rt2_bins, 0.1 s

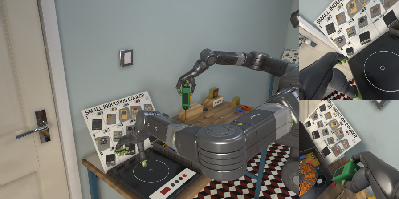R 559 5 271, -1 3 -100, 87 49 0, 36, tips 14 20 124, 24 70 125, 7 72 126, -10 43 56, -22 42 51. L 454 470 134, 0 0 -100, -100 -1 0, 96, tips 15 12 123, 21 -106 124, 4 -106 125, -13 -107 122, -28 -104 102. Base. Camera -135 940 627, 69 -65 -32, -69 -72 -2

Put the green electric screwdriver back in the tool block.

0 130 110 128 128 128 121 200 128 128 128 128 128 128 128 128 128 128 128 128 128 128 128 128 128 128 128 128 128 0 128 128 128 128 128 128 128 128 128 128 128 128 128 128 128 128 128 128
